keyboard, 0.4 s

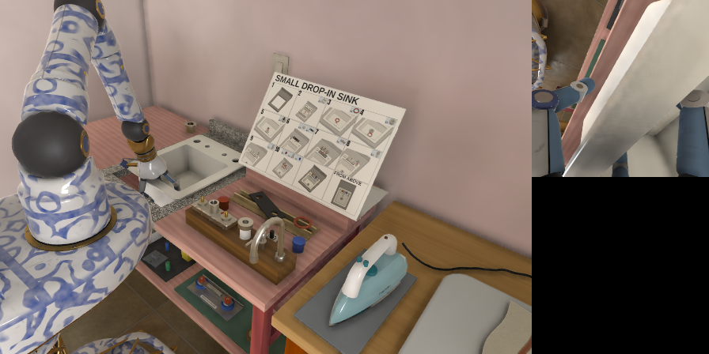R -296 666 994, 17 97 19, 63 -25 73, 72, tips 0 -44 147, 38 22 147, -38 22 146. Base. Camera 1340, 3 51 86, 100 -6 0

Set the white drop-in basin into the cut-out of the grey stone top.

> a3 r30 s5 k1 j1
